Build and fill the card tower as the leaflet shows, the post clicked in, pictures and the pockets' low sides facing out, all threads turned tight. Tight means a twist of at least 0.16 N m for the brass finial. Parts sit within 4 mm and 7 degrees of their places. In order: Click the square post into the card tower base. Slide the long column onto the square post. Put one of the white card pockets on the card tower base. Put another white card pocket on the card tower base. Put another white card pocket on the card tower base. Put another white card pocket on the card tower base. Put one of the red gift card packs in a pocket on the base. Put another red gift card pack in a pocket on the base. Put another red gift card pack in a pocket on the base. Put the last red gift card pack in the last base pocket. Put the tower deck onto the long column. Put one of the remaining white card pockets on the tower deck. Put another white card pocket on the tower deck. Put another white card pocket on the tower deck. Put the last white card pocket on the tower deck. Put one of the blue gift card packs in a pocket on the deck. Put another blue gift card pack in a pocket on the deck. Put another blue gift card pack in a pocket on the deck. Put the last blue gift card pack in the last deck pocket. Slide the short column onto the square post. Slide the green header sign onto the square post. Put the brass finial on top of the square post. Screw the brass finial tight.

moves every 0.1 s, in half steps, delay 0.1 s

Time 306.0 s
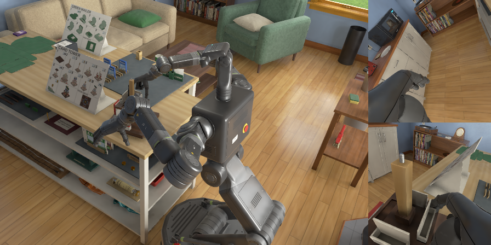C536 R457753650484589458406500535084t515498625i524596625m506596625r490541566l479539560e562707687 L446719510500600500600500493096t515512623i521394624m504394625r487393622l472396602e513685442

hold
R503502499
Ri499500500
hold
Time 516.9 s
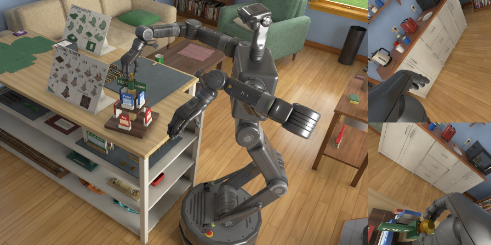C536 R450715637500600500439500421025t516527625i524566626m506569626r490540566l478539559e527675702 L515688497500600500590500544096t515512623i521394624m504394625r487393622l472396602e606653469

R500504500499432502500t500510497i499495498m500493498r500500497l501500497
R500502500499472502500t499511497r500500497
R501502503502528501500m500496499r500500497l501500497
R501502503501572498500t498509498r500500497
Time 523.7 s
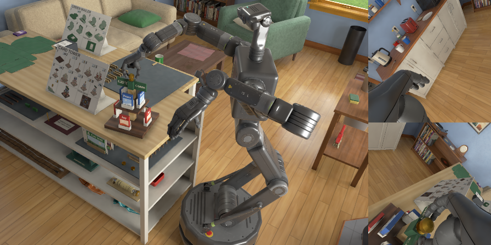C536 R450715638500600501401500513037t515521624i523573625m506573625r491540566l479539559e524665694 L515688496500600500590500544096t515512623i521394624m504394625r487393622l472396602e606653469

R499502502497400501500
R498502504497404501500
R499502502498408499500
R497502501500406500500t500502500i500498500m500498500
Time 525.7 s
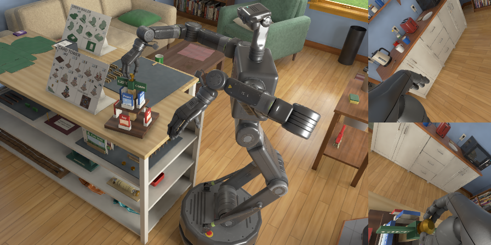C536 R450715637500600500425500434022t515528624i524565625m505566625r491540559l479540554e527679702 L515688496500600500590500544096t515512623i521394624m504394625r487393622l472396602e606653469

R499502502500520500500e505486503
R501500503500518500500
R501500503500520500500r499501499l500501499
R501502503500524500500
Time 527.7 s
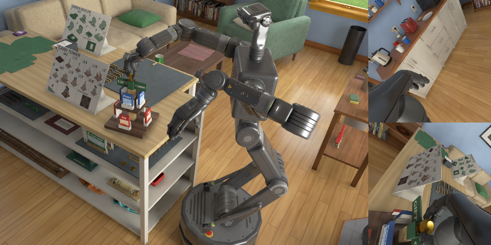C536 R450715637500600500436500577022t516528624i524565625m505565625r490542556l478542551e517668681 L515688496500600500590500544096t515512623i521394624m504394625r487393622l472396602e606653469

R503500503500558500500
R503502503500558500500t501524492m500489496r500501500e487492441
R503502503501558498500e493480438
R503500503501558498500t500516495i499492497m500493497e495480434
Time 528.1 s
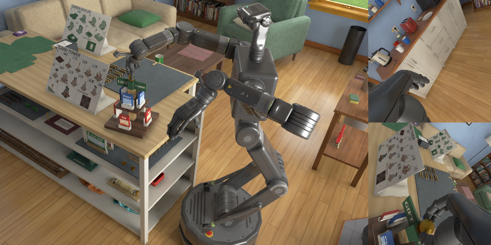C536 R450715637500600500467500594022t516528624i524565625m505565625r490542556l478542551e514668670 L515688496500600500590500544096t515512623i521394624m504394625r487393622l472396602e606653469

R503500503498558499500t500504499i500498499m500498499r500499500
R503500503498550499500t500499500i500501500m500501500
R504502502500532500500i500502500m500502500
Rt501499500i500503500m500502500
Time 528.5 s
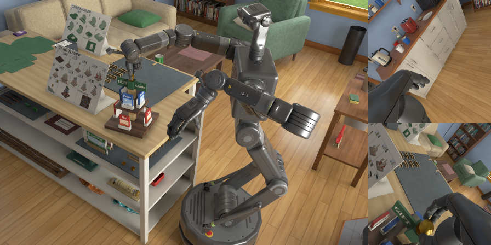C536 R450715638500600500508500600026t516525625i524565625m505566625r490542556l478542551e513667658 L515688496500600500590500544096t515512623i521394624m504394625r487393622l472396602e606653469

Rt501499500i500503500m500503500
R501502503t500494499i500506500m500506500r500499502l500499501
Rr500499506l501498505
Rt499497500l500499504
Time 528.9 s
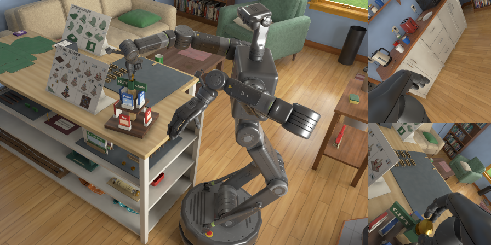C536 R450715638500600501510499600034t516522624i524571625m506571625r490541557l478541551e513668656 L515688496500600500590500544096t515512623i521394624m504394625r487393622l472396602e606653469

R499502502498478499500m501502500l501498504
R499502502498438499500m501501500r500500502l501499504e510474564
R500502504500406500500r500500502l501500504
R503502503500394500500r500500502
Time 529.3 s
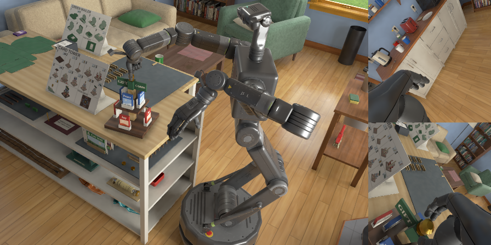C536 R450715637500600500484500599038t515520624i524573625m506573625r490541563l479539557e513666661 L515688496500600500590500544096t515512623i521394624m504394625r487393622l472396602e606653469

R502502501500392500500r500500502
R502502501498392499500r500500502l500500501e536488600
R502502501498390499500
R501502503498392499500
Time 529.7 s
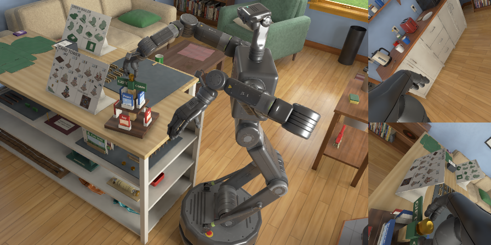C536 R450715638500600500421500562038t515520624i524573625m506573625r490541565l479539560e519662681 L515688496500600500590500544096t515512623i521394624m504394625r487393622l472396602e606653469

R501502503500392500500e538518581
R501504503498394499500
R500502500498396499500
R499504502497400501500
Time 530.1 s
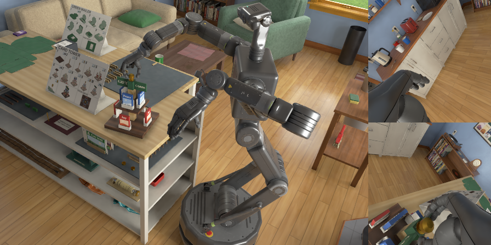C536 R450715638501600501400501502038t515520624i524573625m506573625r490541566l479539560e526665698 L515688497500600500590500544096t515512623i521394624m504394625r487393622l472396602e606653469

R499502502497404501500
R498504504498406499500
R497502501500404500500t500502500i499499500m500498500
R498504499500402500500t500505500i499496500m500495500
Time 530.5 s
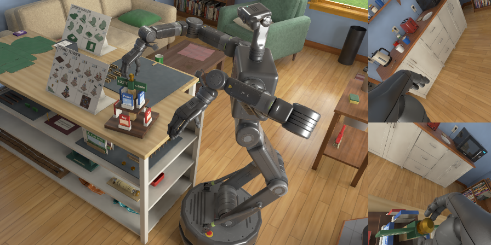C536 R450715638501600500425501433038t515520624i524573625m506573625r490541566l479539560e528673703 L515688497500600500590500544096t515512623i521394624m504394625r487393622l472396602e606653469

R500502500500400500500
R500502500497426501500t499504500i500496500m500495500
Rt499504500i500496500m500495500
R501504503500492500500t500504500i500496500m500495500
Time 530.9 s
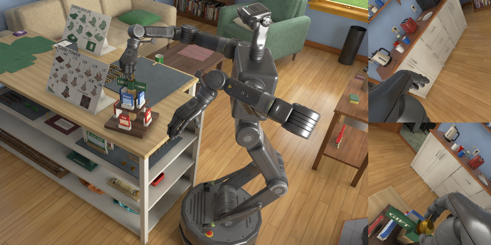C536 R450715637500600499472499404028t515525624i523568625m506568625r490541566l479539560e522680695 L515688496500600500590500544096t515512623i521394624m504394625r487393622l472396602e606653469

Rt500499500i500496500m500501500
Rt500501500i500501500m500499500
R501504503502508501500t501510498i500497499m500495498l500500499
R501502503502528501500t502518495i499493498m499490497r500500497l500500497
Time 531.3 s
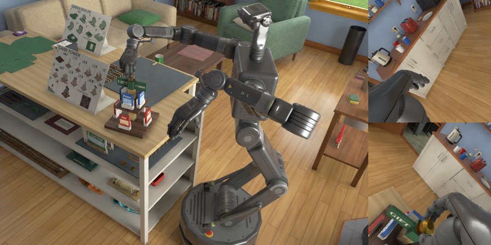C536 R450715637500600500473500404026t515525625i524567625m506567626r490541566l479539560e522680694 L515688496500600500590500544096t515512623i521394624m504394625r487393622l472396602e606653469

R501502503500548500500t502518495i499491498l501500497
R502502501500558500500m499490496r500500497e525478538
R501502503500558500500t501517495r500500497l501501498
R501502503500558500500t502518494i499491497m500489496l500500498
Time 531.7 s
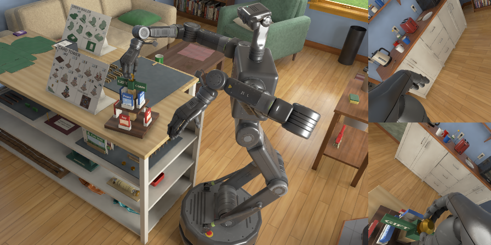C536 R450715637500600500445500417023t515528624i524565625m506566625r490541562l479539557e525678699 L515688497500600500590500544096t515512623i521394624m504394625r487393622l472396602e606653469

R499500502499558502500t502521494i499490497m500488496r500500497l500500498
R501500503500558500500t502523492i498489496m500487495r500500497l500500498
R501500503500558500500i498489497l500501498
R499502502500558500500t502518495i498491498m500489496r499501497l500501498
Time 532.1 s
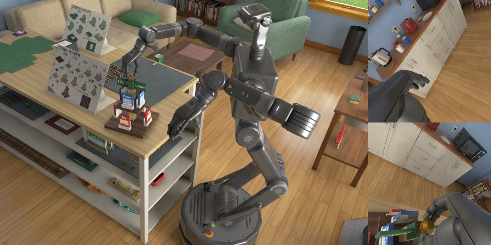C536 R450715637500600500417500444022t515528624i524565625m506566625r491541559l479540554e528673703 L515688496500600500590500544096t515512623i521394624m504394625r487393622l472396602e606653469

R499502502500558500500t502520493i498490497m500488495l500501498e500468491
R501502503500558500500t502516495i499492497m500490496
R501502503500560500500t502518495i499491497m499489496r500501499l500501499
R500502504500560500500t504520493m499487495r500502499
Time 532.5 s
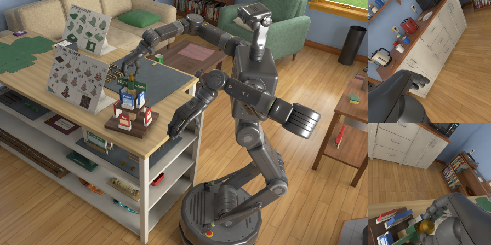C536 R450715637500600500402500480022t513528624i524565625m507566625r490541556l478541552e528668701 L515688496500600500590500544096t515512623i521394624m504394625r487393622l472396602e606653469

R500500504500560500500t506523492i498490497m499486494
R500500504500558500500t507524492i497490497m499485494
R501502503500492500500t508524492i497490497
Rt510524492
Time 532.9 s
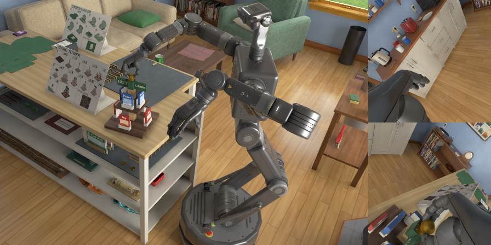C536 R450715637499600500401499516021t510529624i524563625m507567625r490543556l478542551e525665696 L515688496500600500590500544096t515512623i521394624m504394625r487393622l472396602e606653469

hold
hold
hold
R501502503500508500500
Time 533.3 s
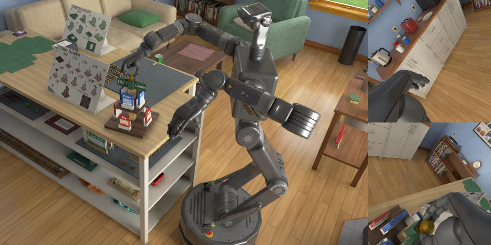C536 R450715637499600500400499501022t514528624i524565625m507566625r490543556l478542551e526667698 L515688496500600500590500544096t515512623i521394624m504394625r487393622l472396602e606653469

R501502503500518500500
R501502503500524500500e495486487
R501502503498524499500
hold
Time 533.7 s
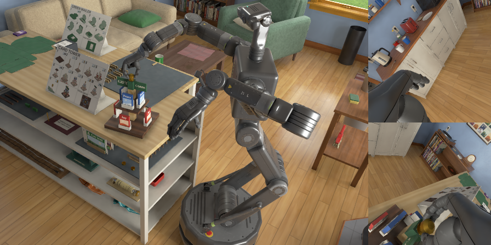C536 R450715637499600500401499511022t512529624i524564625m507566625r490543556l478542551e525666697 L515688496500600500590500544096t515512623i521394624m504394625r487393622l472396602e606653469

Rt510524492
hold
Rt512524492i497489497
hold
R500502504500500500500t506513497i499495498m499492497
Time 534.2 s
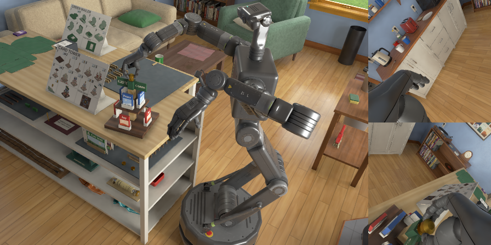C536 R450715637499600500401499515022t511529624i524564625m507566626r490543556l478542551e525665696 L515688496500600500590500544096t515512623i521394624m504394625r487393622l472396602e606653469

R500502504500494500500t499500500i501500500m500500501
R501502503500490500500t500499500i500501500m500501500
R501502503501486498500t500499500i500502500m500502500
R501504503501488498500t500499499i499502499m500502499
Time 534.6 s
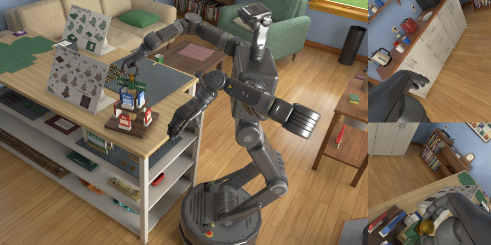C536 R450715637499600500401499510026t512526624i525566625m507568626r490543556l478542551e525665697 L515688496500600500590500544096t515512623i521394624m504394625r487393622l472396602e606653469

Rt499498500i500502500m500503500
Rt501492500i499509500m500507500r500498504l501498502
Rt502492501i499510501r500499504l500499503
Rt503495500i499506500r500498507l500498506
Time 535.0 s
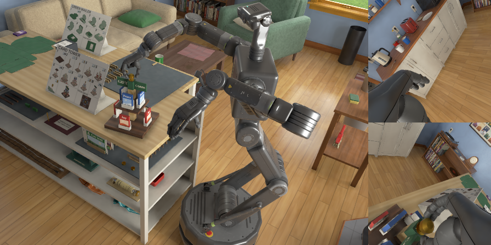C536 R450715638500600500400500506032t512523624i524570625m507572626r490542557l478541552e526666697 L515688497500600500590500544096t515512623i521394624m504394625r487393622l472396602e606653469

Ri500501500
Rr500500503l500500502
R500502500t501500500r500500502l501500502
R501502498r500500502
hold
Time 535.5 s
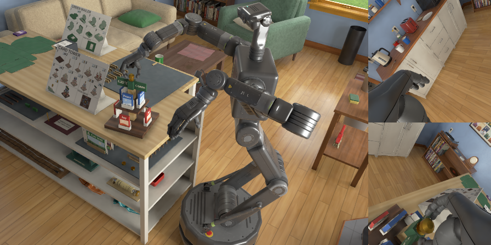C536 R450715637500600500400500506042t514519624i524576625m507576626r490541564l478540557e526666697 L515688497500600500590500544096t515512623i521394624m504394625r487393622l472396602e606653469

Rr500500502l500500501
hold
hold
R499484502
R504464502t500497500i500503500m499503499
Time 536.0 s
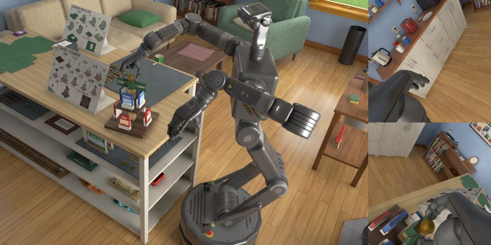C536 R450715637500600500400500506042t515518624i524576625m507576626r490541566l478539559e525666697 L515688496500600500590500544096t515512623i521394624m504394625r487393622l472396602e606653469

R520442496t500491500i500508500m499508499
R540434490t500486500i500513500m500513500
R570442482t500483500i500516500m500516500e524460515
R597462476t500483500i500517500m500517500e529462522
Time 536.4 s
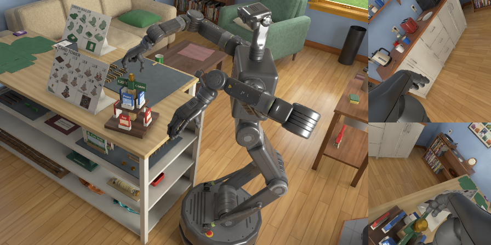C536 R455704636499600500400499506064t515508624i524586625m506586625r490541566l478539559e527662698 L515688496500600500590500544096t515512623i521394624m504394625r487393622l472396602e606653469

R612484472t500483499i500514500m500517500e529472524
R614496471e524480520
R607508472i500505499e517484512
R592514476e512486508
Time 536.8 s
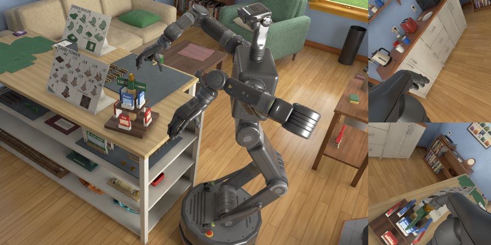C536 R477700630499600500400499506096t515489623i524603625m506605625r490541566l478539559e532656702 L515688497500600500590500544096t515512623i521394624m504394625r487393622l472396602e606653469

R565520484
R537524491
R517520497
hold
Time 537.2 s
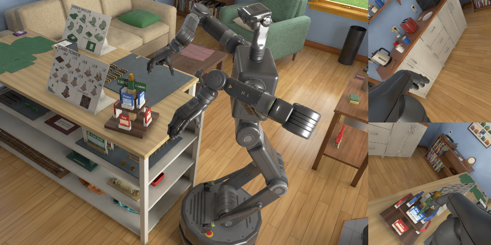C536 R488703627499600500400499506096t515488623i524605624m506606625r490541566l478539559e534654703 L515688496500600500590500544096t515512623i521394624m504394625r487393622l472396602e606653469

hold
hold
hold
hold
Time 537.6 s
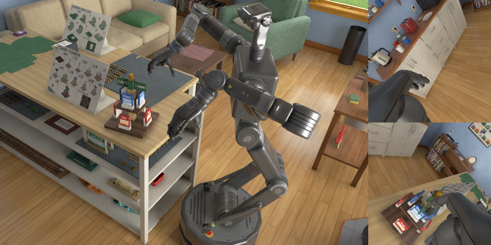C536 R489704627500600500400500506096t515488623i524605624m506606625r490541566l478539559e533655703 L515688496500600500590500544096t515512623i521394624m504394625r487393622l472396602e606653469

hold
hold
hold
hold
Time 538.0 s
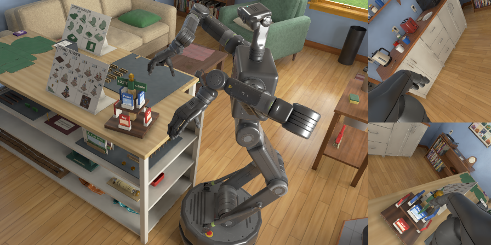C536 R489704627500600500400500506096t515488623i524605624m506606625r490541566l478539559e533655703 L515688496500600500590500544096t515512623i521394624m504394625r487393622l472396602e606653469

done
